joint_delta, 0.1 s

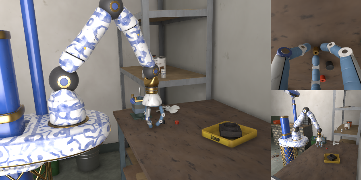R joints -3 32 9 122 -10 27 -29, 435 70 18, -1 0 -100, 66 75 -1, 27, tips 0 -22 147, 19 10 147, -19 11 147. Torso joints 514. Base. Camera 117 -959 420, 22 95 -21, 97 -24 -5

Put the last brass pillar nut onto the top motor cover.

R500499500501500499500494t500506500i495498500m504497500
